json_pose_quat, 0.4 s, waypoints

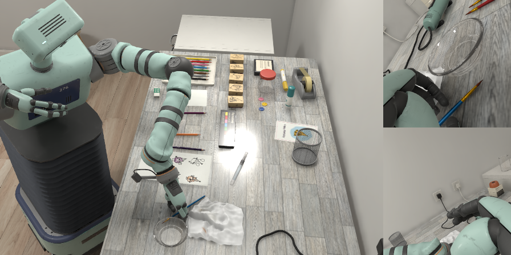R 458 -84 358, 6 93 -35, 100 -6 2, 81, tips 13 -10 103, 18 89 104, 3 90 105. L 717 92 -3, 6 0 -100, -100 2 -6, 9, tips 14 -24 90, 15 -55 91, 5 -37 63. Camera 1311 -344 1004, -57 47 -67, 63 77 0
{"right": {"position": [0.458, -0.084, 0.358], "rotation": [0.383, -0.593, -0.569, -0.421], "gripper": 0.081, "thumb": [0.013, -0.010, 0.103], "index": [0.018, 0.089, 0.104], "middle": [0.003, 0.090, 0.105]}, "left": {"position": [0.717, 0.092, -0.003], "rotation": [0.020, -0.701, 0.713, -0.020], "gripper": 0.009, "thumb": [0.014, -0.024, 0.090], "index": [0.015, -0.055, 0.091], "middle": [0.005, -0.037, 0.063]}}

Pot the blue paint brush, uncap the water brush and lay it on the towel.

{"right": {"rotation": [0.383, -0.593, -0.570, -0.421]}, "left": {"position": [0.717, 0.092, -0.006], "rotation": [0.018, -0.700, 0.714, -0.022], "gripper": 0.005, "thumb": [0.015, -0.027, 0.091], "index": [0.015, -0.052, 0.092]}}
